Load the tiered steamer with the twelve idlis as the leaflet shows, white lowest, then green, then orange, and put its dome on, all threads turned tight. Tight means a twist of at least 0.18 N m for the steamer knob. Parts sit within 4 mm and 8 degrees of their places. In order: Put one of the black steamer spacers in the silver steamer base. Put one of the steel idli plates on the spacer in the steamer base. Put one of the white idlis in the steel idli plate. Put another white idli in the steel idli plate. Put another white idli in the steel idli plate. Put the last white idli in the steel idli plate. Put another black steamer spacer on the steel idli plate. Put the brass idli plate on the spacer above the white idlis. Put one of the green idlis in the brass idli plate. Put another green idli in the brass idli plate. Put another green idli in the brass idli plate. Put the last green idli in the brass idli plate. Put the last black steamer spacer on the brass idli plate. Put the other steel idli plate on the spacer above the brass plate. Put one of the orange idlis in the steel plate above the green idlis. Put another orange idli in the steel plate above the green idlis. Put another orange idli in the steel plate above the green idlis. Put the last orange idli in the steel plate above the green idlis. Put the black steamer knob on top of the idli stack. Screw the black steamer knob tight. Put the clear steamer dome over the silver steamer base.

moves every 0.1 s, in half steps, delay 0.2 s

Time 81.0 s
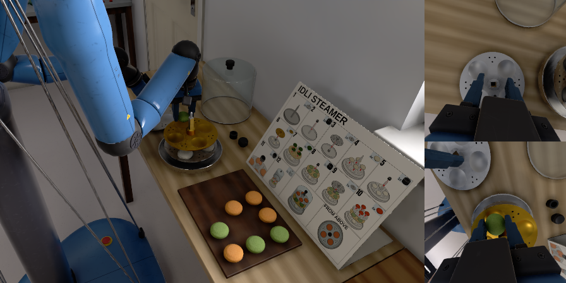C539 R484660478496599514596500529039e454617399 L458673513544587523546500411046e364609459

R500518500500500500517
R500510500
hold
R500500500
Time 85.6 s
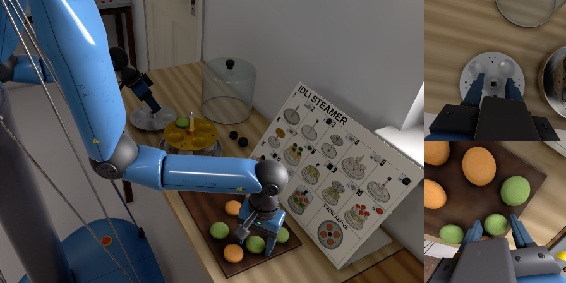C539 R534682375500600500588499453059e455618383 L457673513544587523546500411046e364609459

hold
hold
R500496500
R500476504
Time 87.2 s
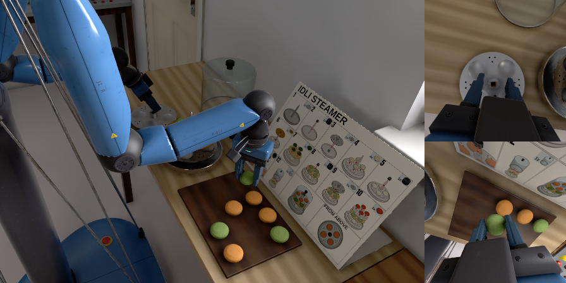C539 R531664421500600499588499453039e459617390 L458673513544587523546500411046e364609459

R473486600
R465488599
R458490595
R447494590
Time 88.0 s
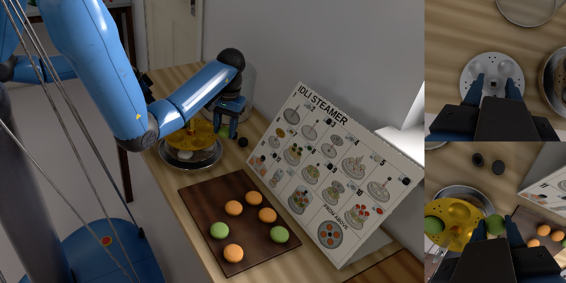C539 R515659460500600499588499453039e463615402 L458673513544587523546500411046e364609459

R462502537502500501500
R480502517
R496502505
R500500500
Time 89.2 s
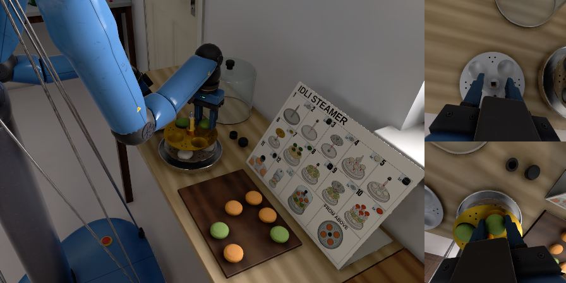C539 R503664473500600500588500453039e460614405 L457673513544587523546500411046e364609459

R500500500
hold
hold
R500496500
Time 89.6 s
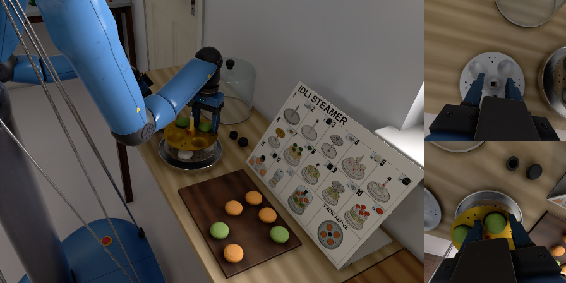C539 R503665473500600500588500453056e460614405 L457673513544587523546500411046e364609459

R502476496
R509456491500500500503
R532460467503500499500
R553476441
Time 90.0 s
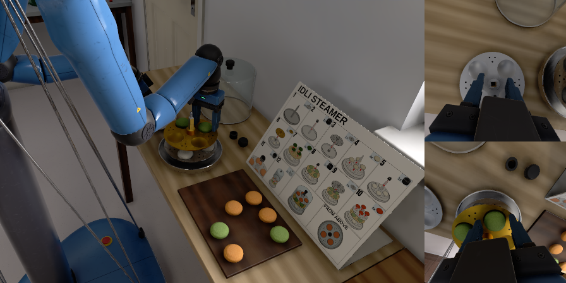C539 R503660472500600500588500453056e461614405 L458673513544587523546500411046e364609459

R565488427503500499500
R567494422504500497500
R563502417504500497500
R555508415502500496500
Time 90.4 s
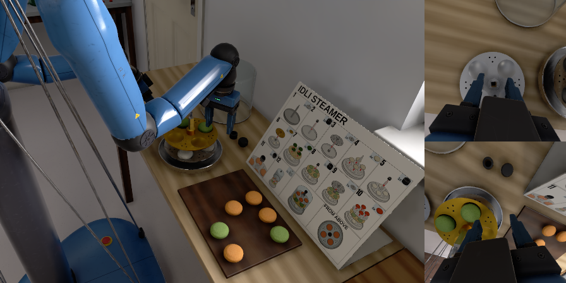C539 R517657457501600503588501453059e462615399 L458673513544587523546500411046e364609459

R549512413502500496500
R544516410504500497500
R542518409
R539520408501500498500
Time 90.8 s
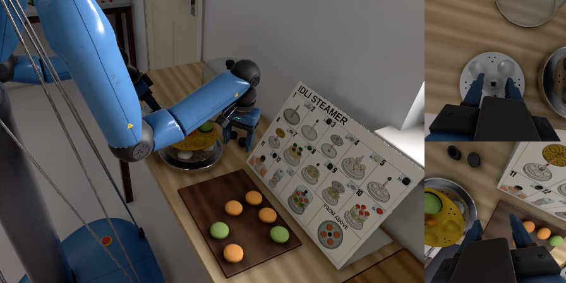C539 R527659441502600505588501453059e461616394 L457673513544587523546500411046e364609459

R537522407502500496500
R534522408502500496500
R534524408502500496500
R534524408504500497500
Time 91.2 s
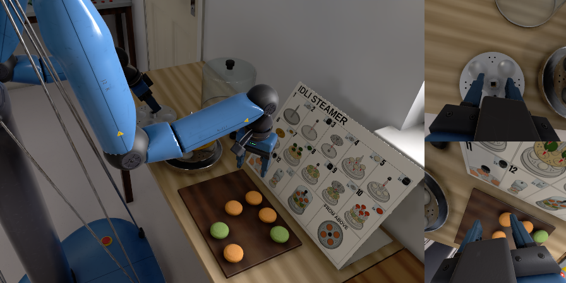C539 R537664418504600508588501453059e460617388 L458673513544587523546500411046e364609459

R533524405
R535522406501500498500
R533522409502500496500
R532522416502502496500
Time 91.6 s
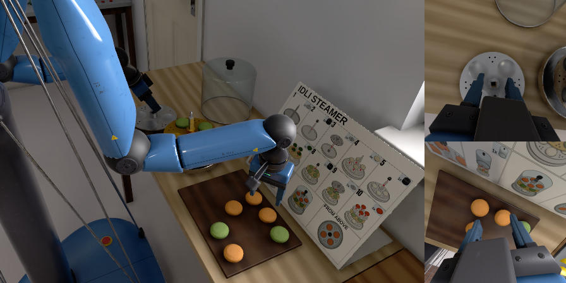C539 R545669398505599511589501454059e462617385 L457673513544587523546500411046e364609459

R524516434501502498500
R518510455
R509504478
R504502493
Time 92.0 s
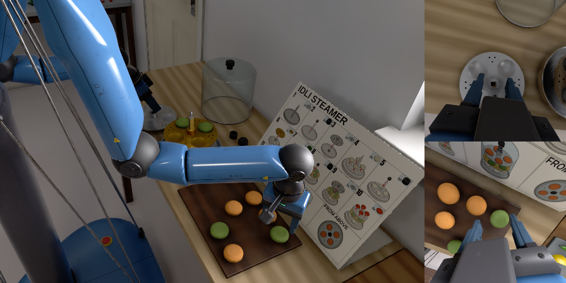C539 R550673383506599513588500453059e467616382 L458673513544587523546500411046e364609459

hold
hold
R498516504
R500534504501498498500
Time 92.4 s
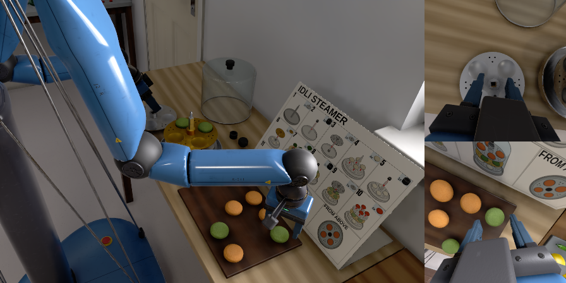C539 R551673382506599512588500453059e467616382 L457673513544587523546500411046e364609459

R500538504
R500532504
R500518504
hold
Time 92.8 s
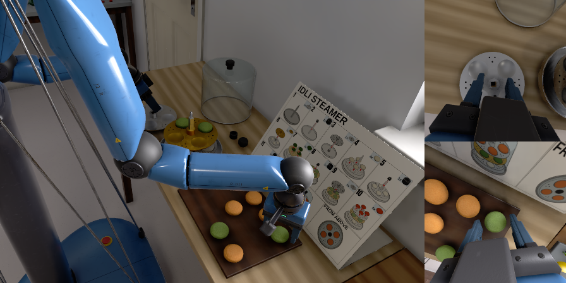C539 R551680383507599513589500454059e467616382 L458673513544587523546500411046e364609459

R500500500
R498500499500500500479
hold
hold
hold
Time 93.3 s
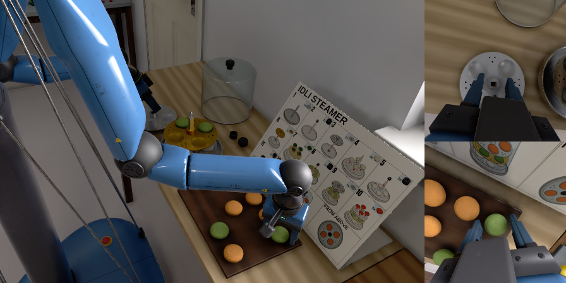C539 R551681383507599513589500454059e467616382 L457673513544587523546500411046e364609459

hold
hold
R500496500
R496476503
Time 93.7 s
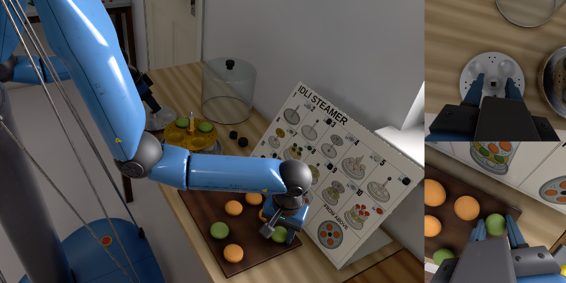C539 R551681383507599513589500454041e467616382 L458673513544587523546500411046e364609459

R489456508
R466450528
R441454547
R427464558
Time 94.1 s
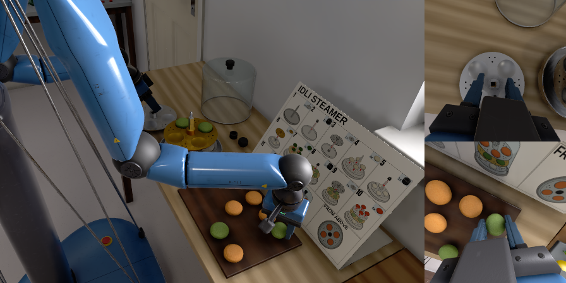C539 R550676384507599513589500454039e465616382 L458673513544587523546500411046e364609459

R423470562
R421474566
R422476564
R423478567
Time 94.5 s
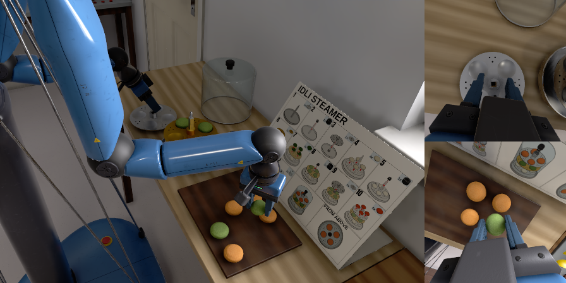C539 R533667397508599512589499454039e447618383 L457673513544587523546500411046e364609459

R425480570
R426484573
R430486575
R433488578
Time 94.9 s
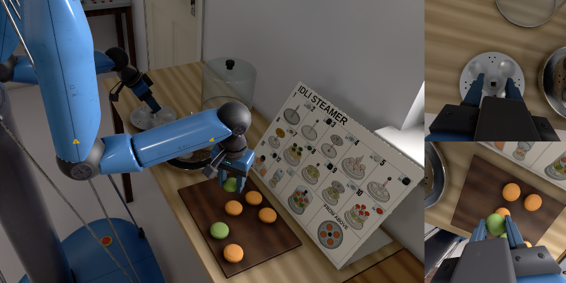C539 R516662412508599512589499454039e436617379 L458673513544587523546500411046e364609459

R434490581
R436494585501500503500
R440496586
R444498588
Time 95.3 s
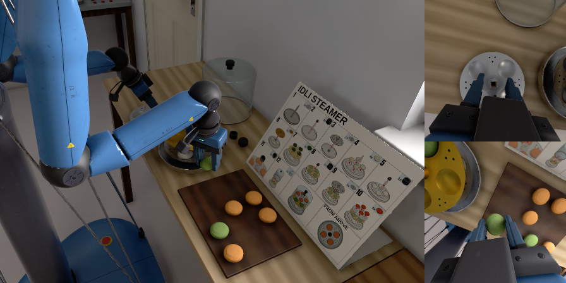C539 R503660426508599512589499454039e434617374 L457673513544587523546500411046e364609459

R445500589
R446500587
R449500582
R459500567
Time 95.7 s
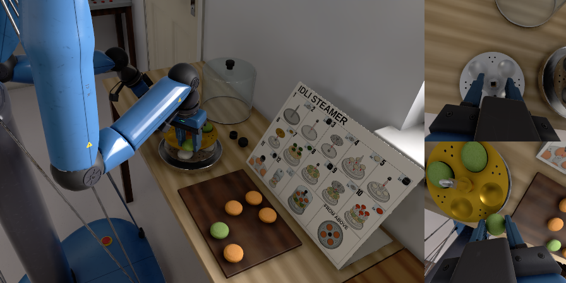C539 R488660447507599512588499453039e442618376 L458673513544587523546500411046e364609459

R471500546
R486500524
R496498509
hold
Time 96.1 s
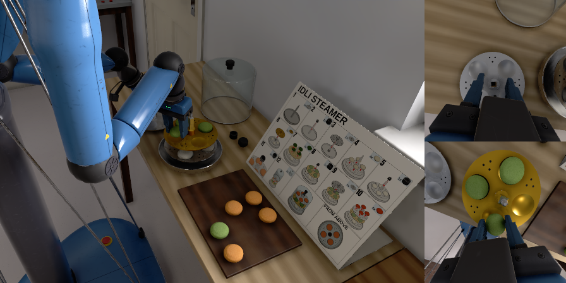C539 R480660459507599512588500453039e445618381 L457673513544587523546500411046e364609459

hold
R500512500
R501524498
R501526498
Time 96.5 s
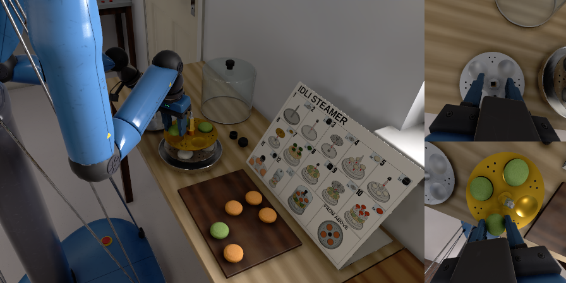C539 R480659460506599512589500453039e445618381 L458673513544587523546500411046e364609459

R500520500500500500517
R500512500
hold
hold
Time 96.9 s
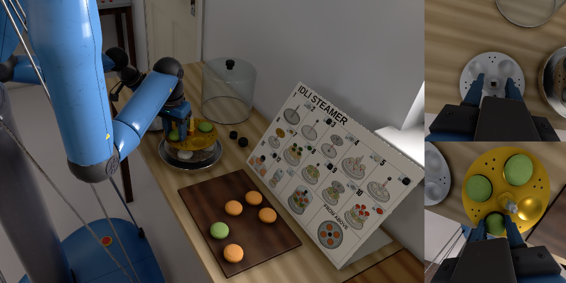C539 R480664460506599512589500453039e445618380 L457673513544587523546500411046e364609459

hold
hold
R500496500500500500503
R502476496
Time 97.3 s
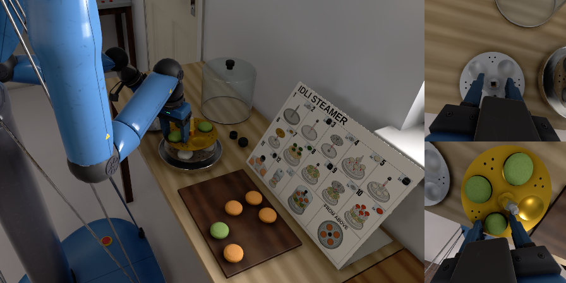C539 R480665460506599512589500453056e445618380 L457673513544587523546500411046e364609459

R508456488503496499500
R528464460503482499500
R547484432503470499500
R556496418505464498500
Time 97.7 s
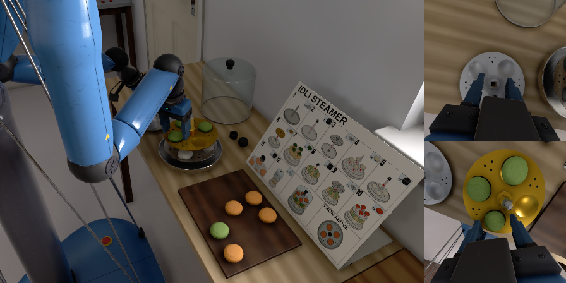C539 R481660459507599513589500455059e445618379 L458673513544587523546500411046e364609459

R559502415505464498500
R556508414504464497500
R549510413504464497500
R543514412503462499500
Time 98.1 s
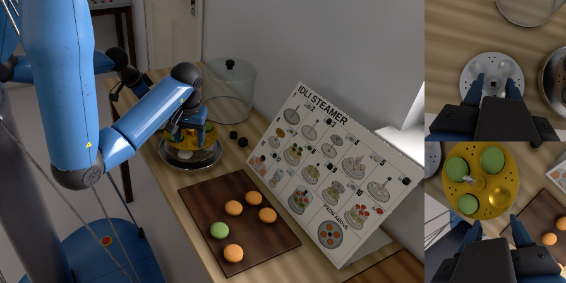C539 R494658440503598518598501481059e436617374 L458673513544587523546500411046e364609459

R539518410503462499500
R535522406504464500500
R530526403504464500500
R525528403503464499500
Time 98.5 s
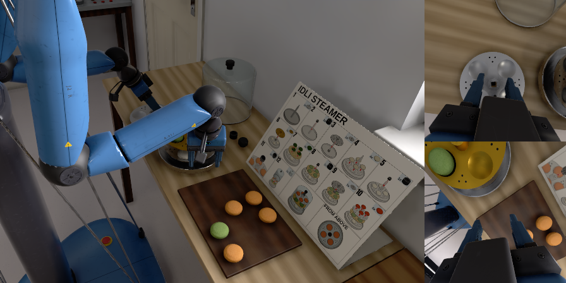C539 R504661421497597522600500510059e432617378 L457673513544587523546500411046e364609459

R523532402503464499500
R521532403502464501500
R516530408502466501500
R512526426502472501500
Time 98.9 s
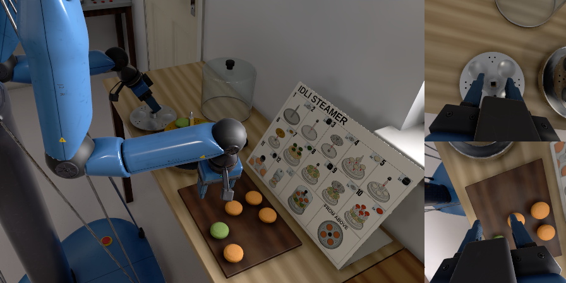C539 R510668399491596525593500536059e436618383 L457673513544587523546500411046e364609459

R509518449499480502500
R504508473
R500502491500498500500
R500500500
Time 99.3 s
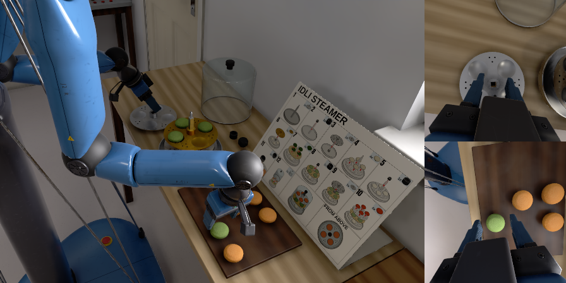C539 R512672385485596524585500553059e442618384 L458673513544587523546500411046e364609459

hold
hold
hold
R500518500498500499500
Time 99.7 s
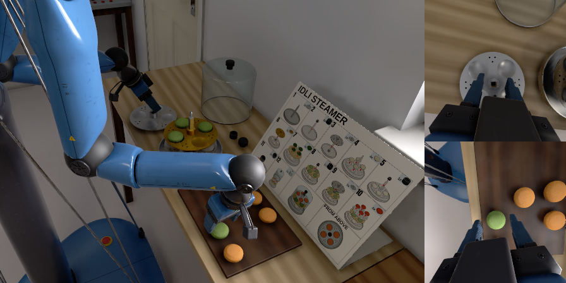C539 R512673385485596524585500553059e442618384 L457673513544587523546500411046e364609459

R499536502
R496538503
R499532502
R499518502
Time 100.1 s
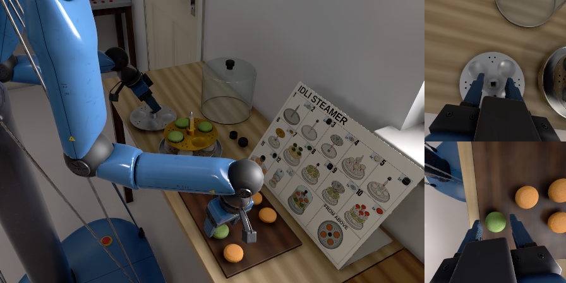C539 R512678385486596523585500553059e442618384 L457673513544587523546500411046e364609459

R500506500
hold
R500498500500500500479
R500498500
hold
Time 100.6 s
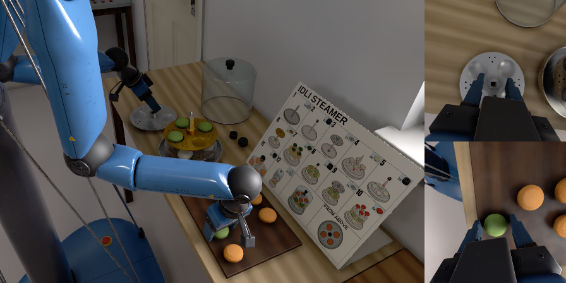C539 R512681385486596523585500553059e442618384 L458673513544587523546500411046e364609459

hold
hold
hold
hold
hold
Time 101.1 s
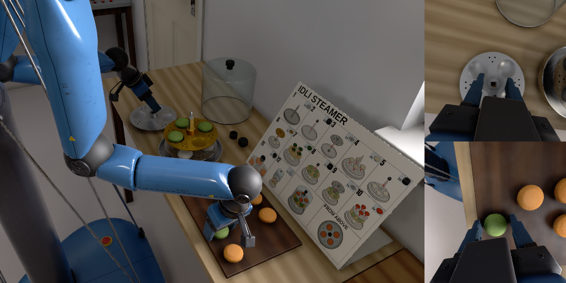C539 R512681385486596523585500553058e442618384 L458673513544587523546500411046e364609459

R499496502
R498476504
R498454513500502500500
R492446543500506500500
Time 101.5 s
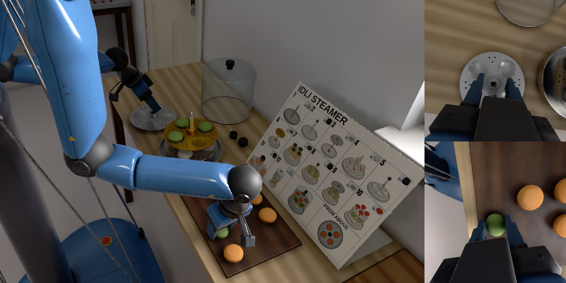C539 R512681386486596523585500553040e442618384 L458673513544587523546500411046e364609459

R485448573499508502500
R484456588499508502500
R482462596500510500500
R482468600503512499500
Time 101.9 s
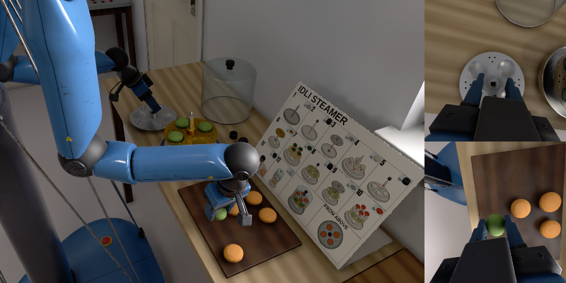C539 R510669397486596523587500549039e438618383 L457673513544587523546500411046e364609459

R482472600502512501500
R481478602502510501500
R481482602502510501500
R482486605502512501500
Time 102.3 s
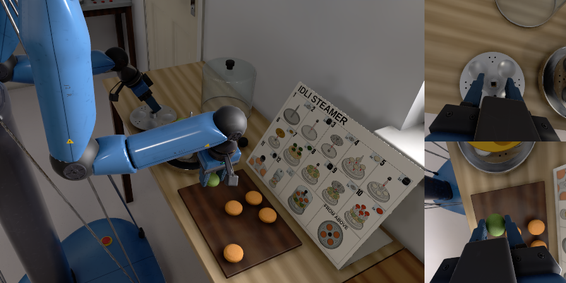C539 R506663416488596524590500543039e436618381 L457673513544587523546500411046e364609459

R482490605503512499500
R481494602503510499500
R484496597502510501500
R487498576502508501500
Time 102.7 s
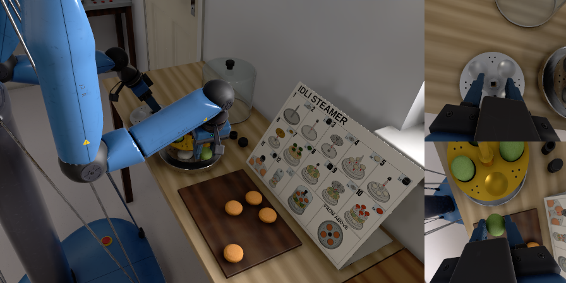C539 R501660441491596525594500535039e443618381 L458673513544587523546500411046e364609459

R492498554504506502500
R495498529
hold
R500500500
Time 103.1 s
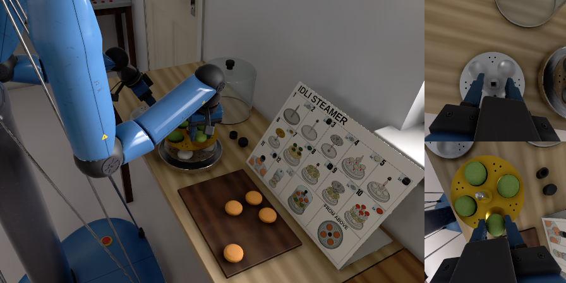C539 R498659455492596526596500530039e447618384 L458673513544587523546500411046e364609459

hold
R500502500
R500512500
R500522500
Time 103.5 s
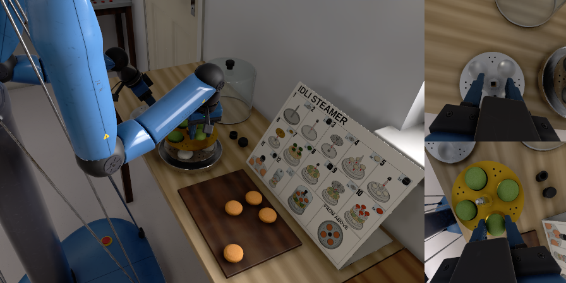C539 R498659456491596527596500529039e447618384 L457673513544587523546500411046e364609459

R501522498
R501518498498500499517
R500510500
hold
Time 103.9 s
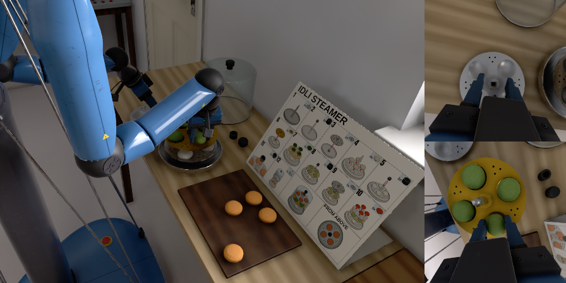C539 R498663455491596527596500530039e447618384 L457673513544587523546500411046e364609459

hold
R500500500
hold
R500496500
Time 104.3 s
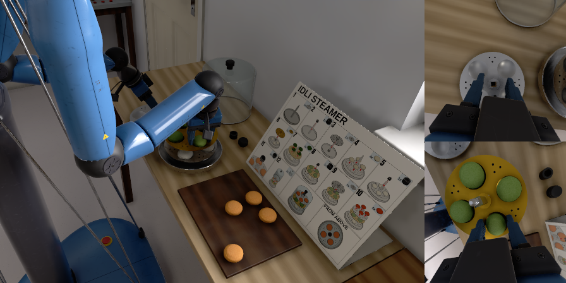C539 R498664456492596526596500529056e447618384 L457673513544587523546500411046e364609459

R503478499
R513458502503502499489
R544456510506506501500
R574468518510510503500
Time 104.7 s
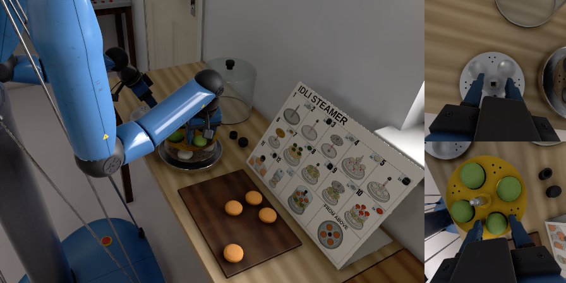C539 R498661455492596526596500529056e448618385 L458673513544587523546500411046e364609459

R591482524512512503500
R592496534512514503500
R579516552513514502500
R559536567513514502500
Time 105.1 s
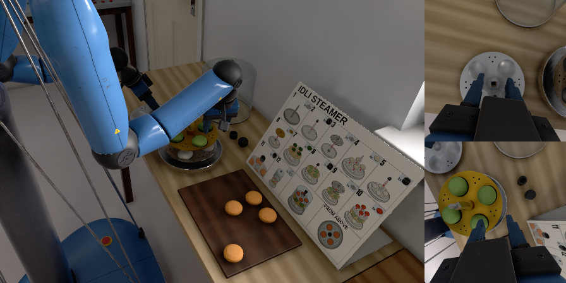C539 R514655460492594534598500522045e459617393 L457673513544587523546500411046e364609459

R538548577513514502500
R526554579512514499500
R515558579512512499500
R509556573512512499500
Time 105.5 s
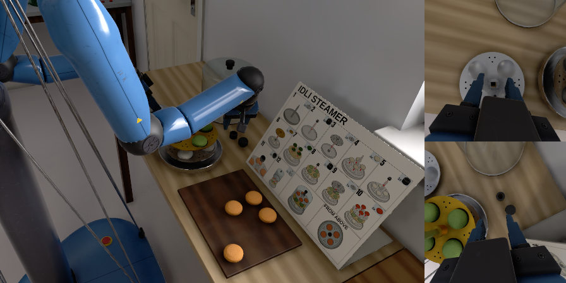C539 R526664475494590543599501512045e468614401 L458673513544587523546500411046e364609459

R503544557507508499500
R500530540505506498500
R499516520
hold
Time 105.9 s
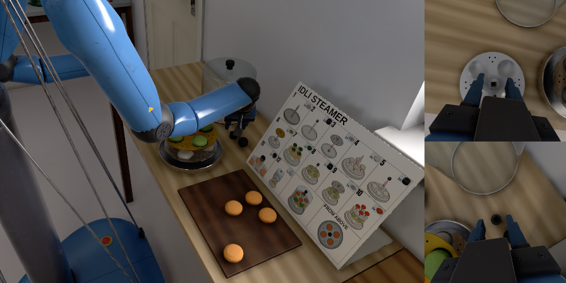C539 R528674488497587549600501505045e471612406 L458673513544587523546500411046e364609459

hold
hold
R499518502
R499534502
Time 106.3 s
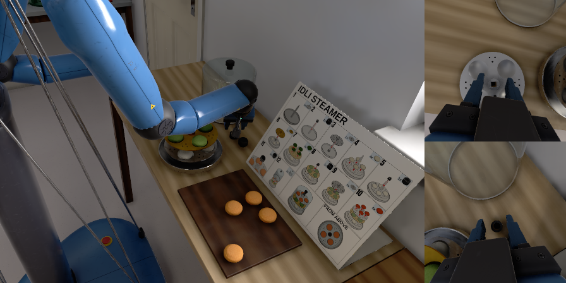C539 R528676491498587550600500503045e472611407 L457673513544587523546500411046e364609459

R499536502
R500530500
R498518499
hold
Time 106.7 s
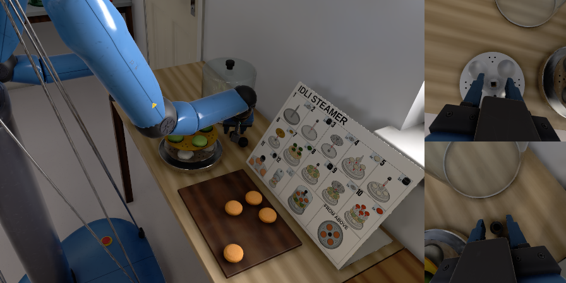C539 R528682491498587550600500504045e473610409 L458673513544587523546500411046e364609459

hold
R500498500500500500472
R500500500
hold
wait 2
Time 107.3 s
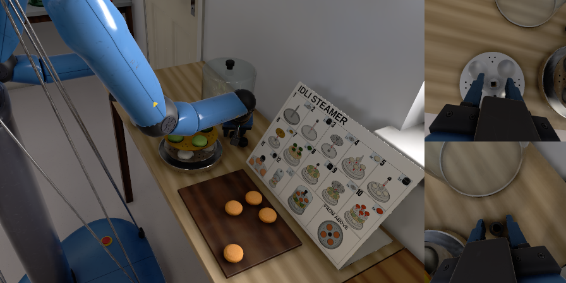C539 R528684491498587550600500504045e473610409 L457673513544587523546500411046e364609459

hold
hold
hold
R500496500
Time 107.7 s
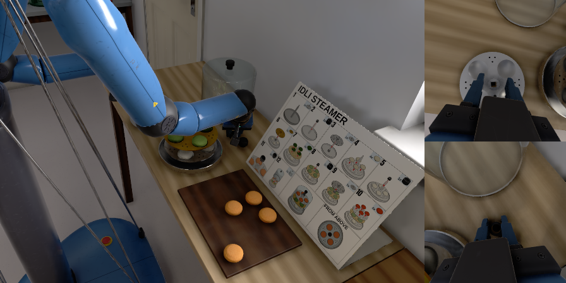C539 R528684491498587550600500504026e473610409 L457673513544587523546500411046e364609459

R498476499
R495454496
R485432490
R474418485
R465412481
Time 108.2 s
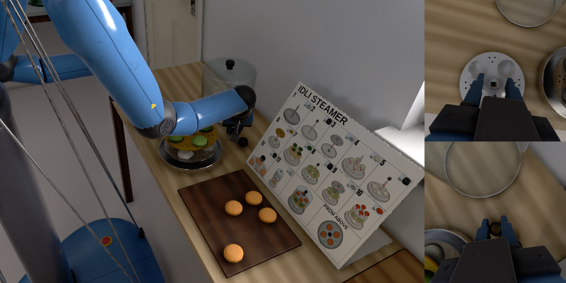C539 R527677491499587550600500503026e470612406 L458673513544587523546500411046e364609459

R461412479
R458416477
R457416474
R453420473
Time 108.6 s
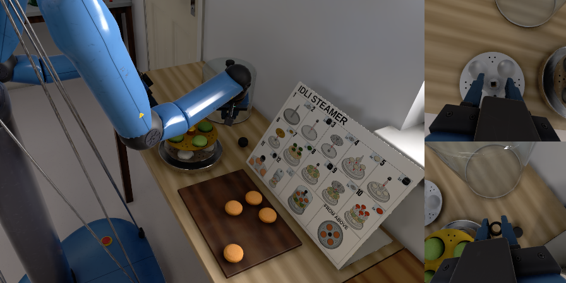C539 R521660487499587550600499503026e464615401 L457673513544587523546500411046e364609459

R446424469
R435438464
R426456459
R424480456
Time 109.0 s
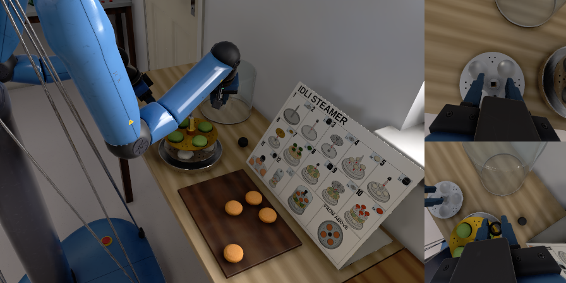C539 R510642480499587550600499503026e458617396 L458673513544587523546500411046e364609459

R427504458
R448522470
R474528485
R491518496
